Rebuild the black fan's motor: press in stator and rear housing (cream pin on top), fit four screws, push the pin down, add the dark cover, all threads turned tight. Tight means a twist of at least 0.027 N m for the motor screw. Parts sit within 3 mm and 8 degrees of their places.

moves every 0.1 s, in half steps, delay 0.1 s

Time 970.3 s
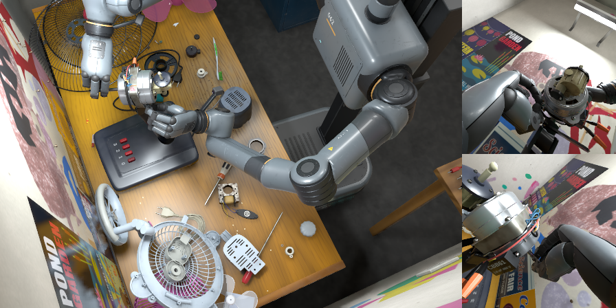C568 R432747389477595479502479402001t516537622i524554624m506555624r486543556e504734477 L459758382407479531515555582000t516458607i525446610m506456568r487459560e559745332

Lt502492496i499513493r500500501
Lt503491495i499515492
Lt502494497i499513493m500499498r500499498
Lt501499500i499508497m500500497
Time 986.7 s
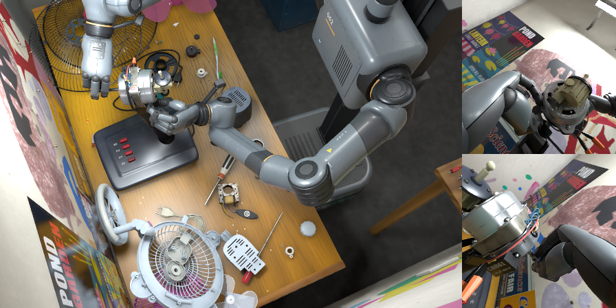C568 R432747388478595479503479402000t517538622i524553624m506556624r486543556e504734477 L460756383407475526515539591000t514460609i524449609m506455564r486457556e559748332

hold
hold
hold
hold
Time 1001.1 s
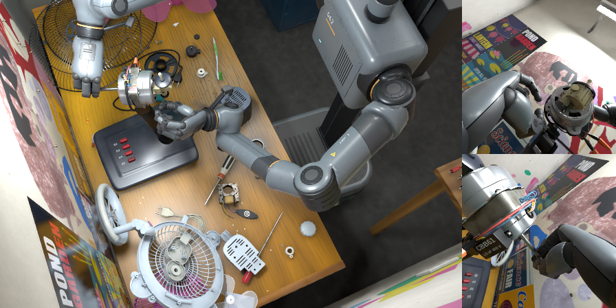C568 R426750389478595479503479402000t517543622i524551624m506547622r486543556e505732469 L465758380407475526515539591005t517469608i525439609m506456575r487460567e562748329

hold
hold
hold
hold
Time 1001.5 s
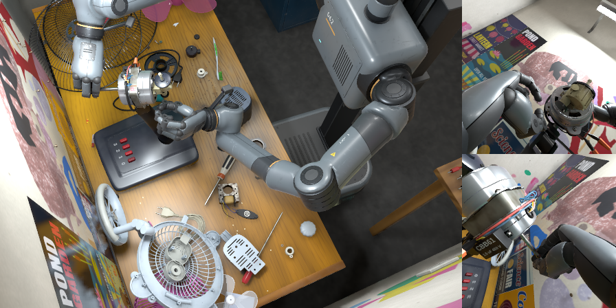C568 R426750389478595479503479402000t517543622i524551624m506547622r486543556e505732469 L465758380407475526515539591005t517469608i525439609m506456575r487460567e562748329

hold
hold
hold
hold
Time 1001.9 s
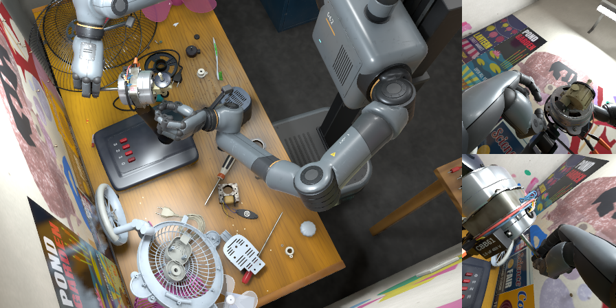C568 R426750389478595479503479402000t517543622i524551624m506547622r486543556e505732469 L465758380407475526515539591005t517469608i525439609m506456575r487460567e562748329

hold
hold
hold
hold
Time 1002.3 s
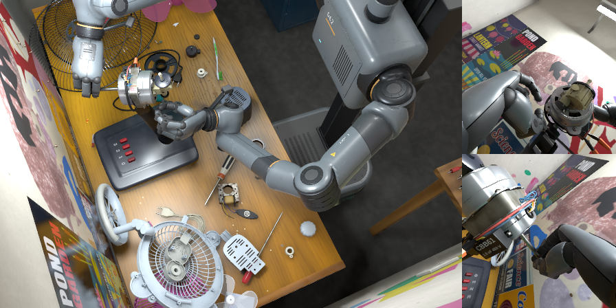C568 R426750389478595479503479402000t517543622i524551624m506547622r486543556e505732469 L465758380407475526515539591005t517469608i525439609m506456575r487460567e562748329

hold
hold
hold
hold
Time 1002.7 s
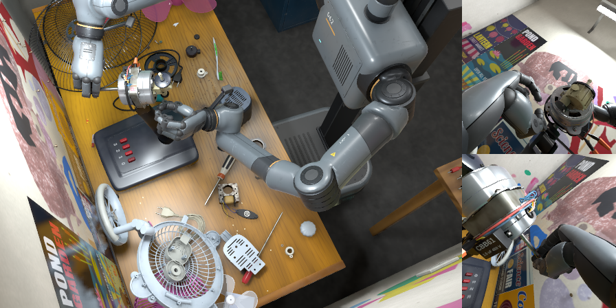C568 R426750389478595479503479402000t517543622i524551624m506547622r486543556e505732469 L465758380407475526515539591005t517469608i525439609m506456575r487460567e562748329

hold
hold
hold
hold
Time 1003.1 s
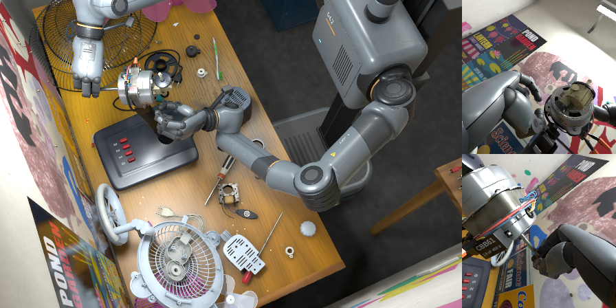C568 R426750389478595479503479402000t517543622i524551624m506547622r486543556e505732469 L465758380407475526515539591005t517469608i525439609m506456575r487460567e562748329

hold
hold
hold
hold
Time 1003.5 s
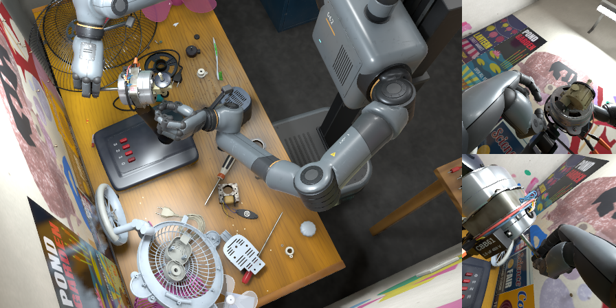C568 R426750389478595479503479402000t517543622i524551624m506547622r486543556e505732469 L465758380407475526515539591005t517469608i525439609m506456575r487460567e562748329

hold
hold
hold
hold
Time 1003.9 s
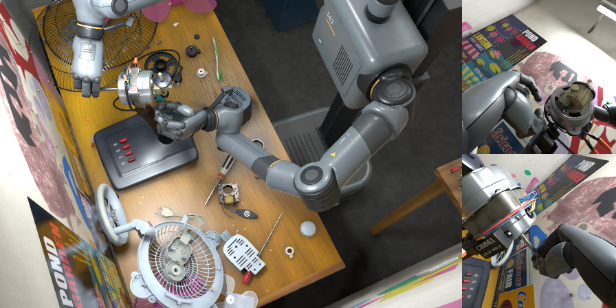C568 R426750389478595479503479402000t517543622i524551624m506547622r486543556e505732469 L465758380407475526515539591005t517469608i525439609m506456575r487460567e562748329

hold
hold
hold
hold
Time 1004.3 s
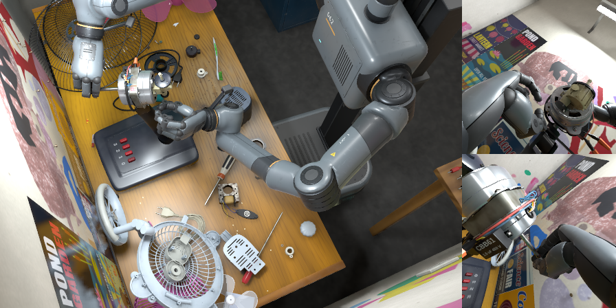C568 R426750389478595479503479402000t517543622i524551624m506547622r486543556e505732469 L465758380407475526515539591005t517469608i525439609m506456575r487460567e562748329

hold
hold
hold
hold
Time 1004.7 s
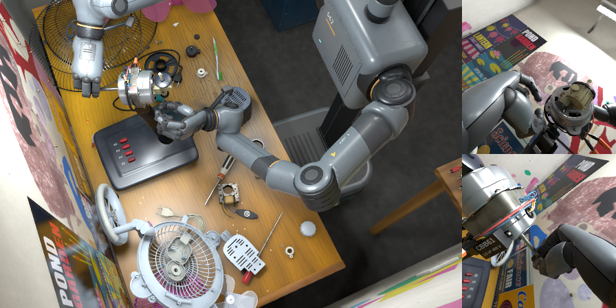C568 R426750389478595479503479402000t517543622i524551624m506547622r486543556e505732469 L465758380407475526515539591005t517469608i525439609m506456575r487460567e562748329

hold
hold
hold
hold
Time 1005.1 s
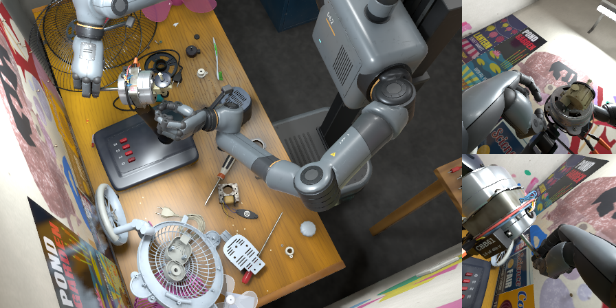C568 R426750389478595479503479402000t517543622i524551624m506547622r486543556e505732469 L465758380407475526515539591005t517469608i525439609m506456575r487460567e562748329

hold
hold
hold
hold
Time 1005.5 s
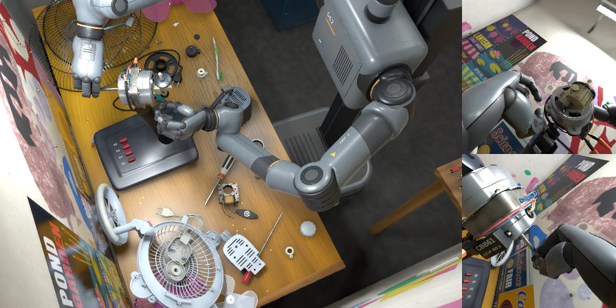C568 R426750389478595479503479402000t517543622i524551624m506547622r486543556e505732469 L465758380407475526515539591005t517469608i525439609m506456575r487460567e562748329

hold
hold
hold
hold
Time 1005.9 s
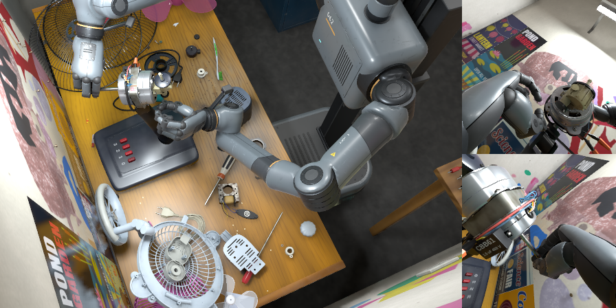C568 R426750389478595479503479402000t517543622i524551624m506547622r486543556e505732469 L465758380407475526515539591005t517469608i525439609m506456575r487460567e562748329

hold
hold
hold
hold
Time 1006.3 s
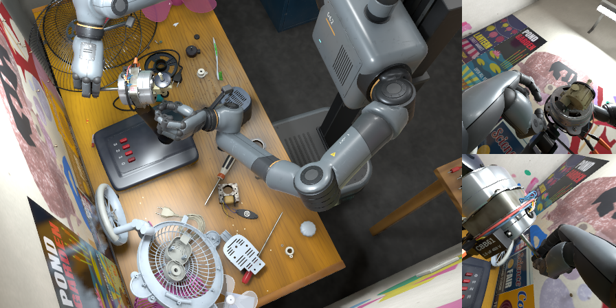C568 R426750389478595479503479402000t517543622i524551624m506547622r486543556e505732469 L465758380407475526515539591005t517469608i525439609m506456575r487460567e562748329

hold
hold
hold
hold
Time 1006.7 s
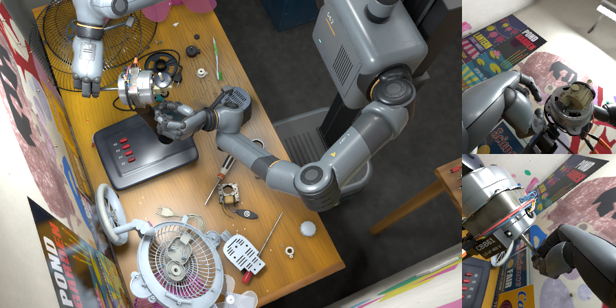C568 R426750389478595479503479402000t517543622i524551624m506547622r486543556e505732469 L465758380407475526515539591005t517469608i525439609m506456575r487460567e562748329

hold
R496500502t503521490i499487494m500492495
R497502501t501508497i500495498m500497498
R500504500t500499500i500501500m500501500
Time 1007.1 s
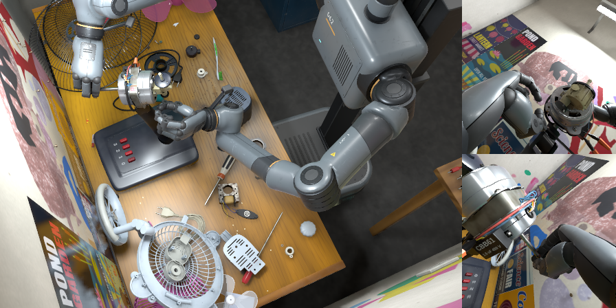C568 R426750389478595479502479402000t517543622i524552624m506547622r486543556e505732469 L465758380407475526515539591005t517469608i525439609m506456575r487460567e562748329

Rt500499500i500501500m500501500
R511498502500502500500t500498500i500501500m500502500
R523490505499506502500t500498500i500502500m500502500
R529484506499508502500t500494500i501506499m500507500r500499502
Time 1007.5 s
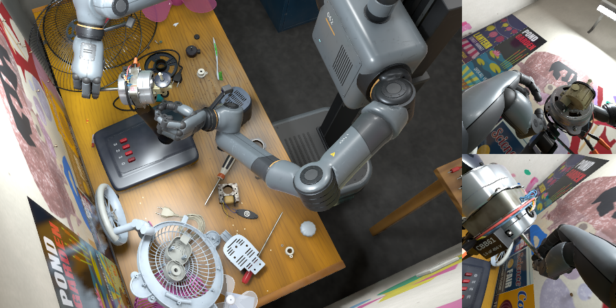C568 R427750389477595479501479402000t517541622i524554625m506551623r486543556e504734474 L465759380407475526515539591005t517469608i525439609m506456575r487460567e562748329

R530482504497508501500t500487501i501511500m500515500r500499505
R520488503t500484501i501511500m500517500r500499505
R507498500500502500500t500488501m500511501r500499505
R499502497t500497500m500503501r500499505 L499500497
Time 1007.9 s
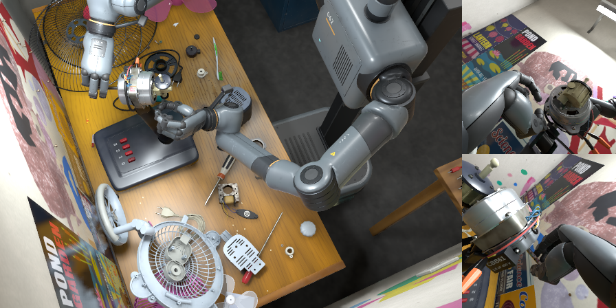C568 R432747390475595479497478403023t517526623i525565624m506567624r487542561e503735481 L465758380407475526515539591005t517469608i525439609m506456575r487460567e562748329

Rt500502500m500499501r500499504
Ri500501500r500499503
R501498503m500499500
R501498503
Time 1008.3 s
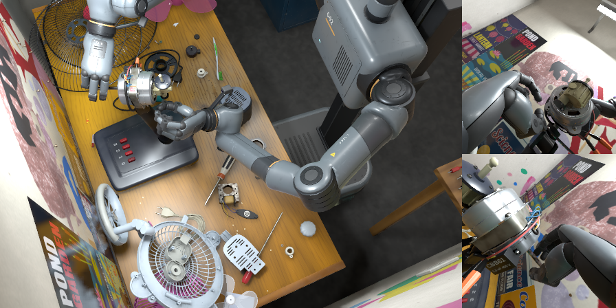C568 R432747390475595480497478402025t517526623i525567624m506568625r487540566e503735480 L465758380407475526515539591005t517469608i525439609m506456575r487460567e562748329

R501500503
hold
hold
hold
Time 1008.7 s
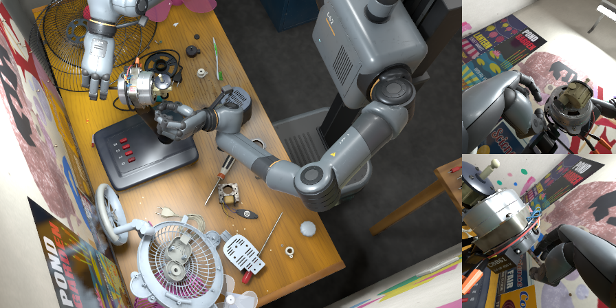C568 R432747390475595480497478402024t517527623i525567624m506567624r487540566e503736481 L465758380407475526515539591005t517469608i525439609m506456575r487460567e562748329

hold
hold
hold
hold
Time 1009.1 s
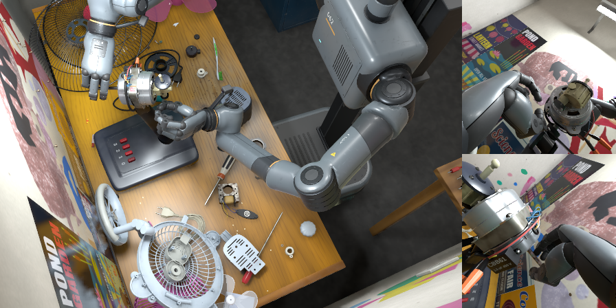C568 R432747390475595480497478402024t517527623i525567624m506567624r487540566e503736481 L465758380407475526515539591005t517469608i525439609m506456575r487460567e562748329

hold
hold
R502496501t500501500i500499500m500498500
R502492501t500504500i500496500m500495500
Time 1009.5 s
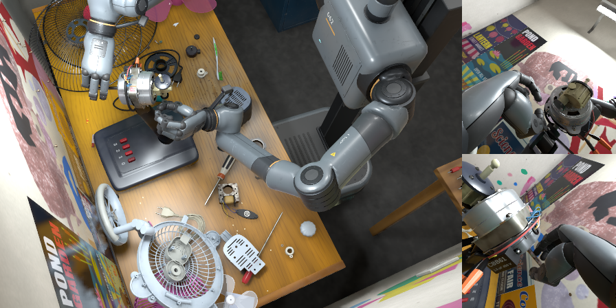C568 R432747390475595480497478402024t517527623i525567624m506567624r487540566e503735481 L465758380407475526515539591005t517469608i525439609m506456575r487460567e562748329

hold
R502496501t500504500i500496500m500495500
Rt500503500i500496500m500495500
Rt500503500i500496500m500495500
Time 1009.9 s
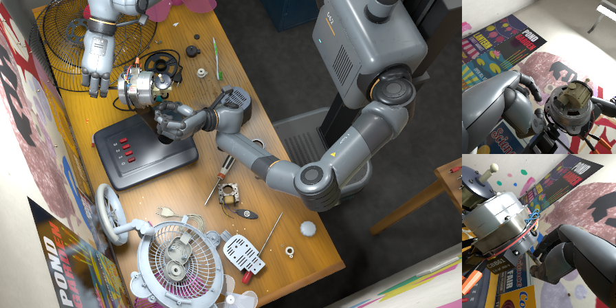C568 R432746390475595480497478402013t517531623i525562624m506560625r487540566e503735481 L465758380407475526515539591005t517469608i525439609m506456575r487460567e562748329

Rt500503500i500496500m500495500
Rt500503500i500496500m500495500
Rt500504500i500495500m500495500
Rt500504500i500495500m500500499
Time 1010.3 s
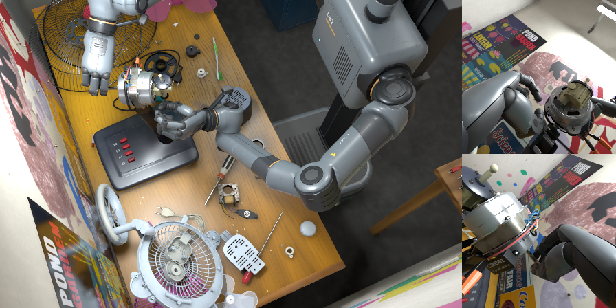C568 R432746390475595480497478402006t517534624i524557625m506556625r487540566e503735481 L465758380407475526515539591005t517469608i525439609m506456575r487460567e562748329

Rt500499500i500495500m500501499
Rt501506498i500497499m500495498
Rt502518494i499492496m500489496r500500498
Rt504529487i499487493m500485493r500500497
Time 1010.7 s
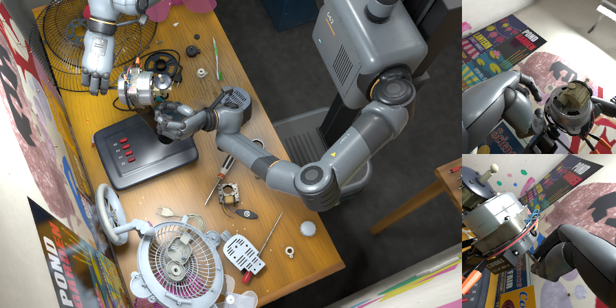C568 R432746390475595480497478402003t517535623i524555625m506555624r487540566e503735481 L465758380407475526515539591005t517469608i525439609m506456575r487460567e562748329

Rt504531486i499485493m500484492r500500497
Rr500500497
Rr500500497
Rt504530486r500500497
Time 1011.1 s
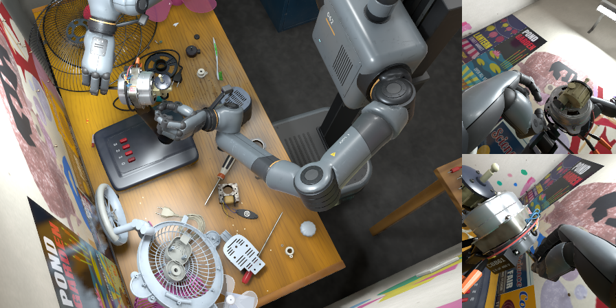C568 R432746390475595480497478402001t517537623i524554624m506554625r487540562e503735481 L465758380407475526515539591005t517469608i525439609m506456575r487460567e562748329

R500498500r500500497
hold
R499498497m500484491r500501498
hold
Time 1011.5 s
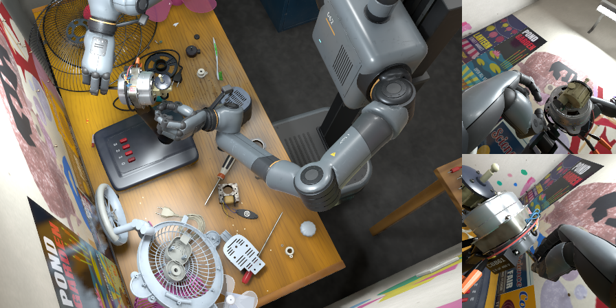C568 R432746390475595480497478402001t517536623i524554624m506554625r487541559e503735481 L465758380407475526515539591005t517469608i525439609m506456575r487460567e562748329

hold
R500498500i499486494r500501499
hold
hold
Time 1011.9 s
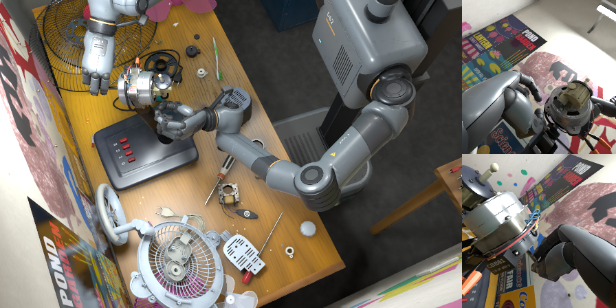C568 R432746390475595480497478402001t517536623i524554624m506554624r487542557e503735481 L465758380407475526515539591005t517469608i525439609m506456575r487460567e562748329

hold
hold
hold
hold
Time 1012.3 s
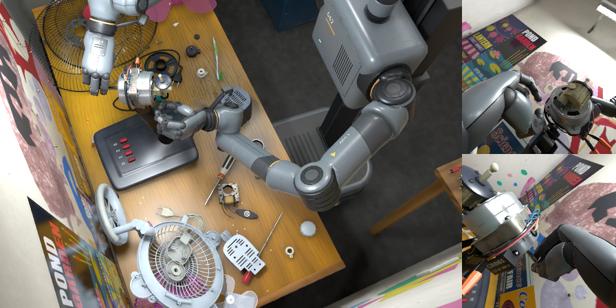C568 R432746390475595480497478402001t517536623i524554624m506554624r487542557e503735481 L465758380407475526515539591005t517469608i525439609m506456575r487460567e562748329

hold
hold
hold
hold
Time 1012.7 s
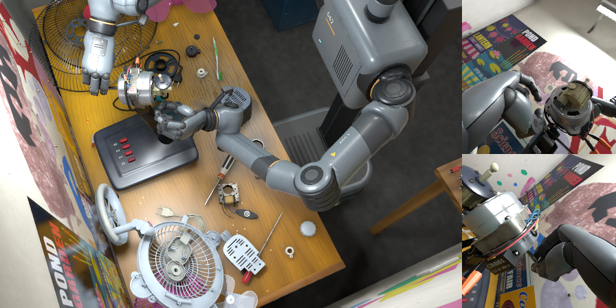C568 R432746390475595480497478402001t517536623i524554624m506554624r487542557e503735481 L465758380407475526515539591005t517469608i525439609m506456575r487460567e562748329

hold
hold
hold
L500502500501502498500
